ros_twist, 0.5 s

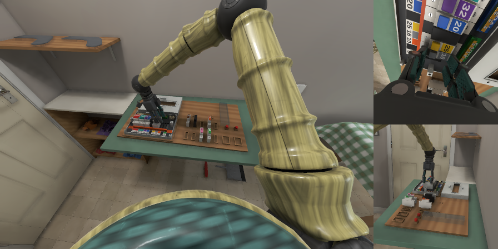R 722 30 98, -8 -25 -96, 94 -34 1, 44. Base. Head -12 46. Camera 129 -17 627, 68 -14 -72, -21 -98 0

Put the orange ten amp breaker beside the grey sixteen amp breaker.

twist: {linear: {x: 0.000, y: 0.000, z: 0.000}, angular: {x: 0.00, y: 0.01, z: 0.00}}
gripper: {position: 0.059}
cmd_vel: {linear: {x: 0.000, y: 0.000}, angular: {z: 0.000}}
head: {pan: 0.00, tilt: 0.00}
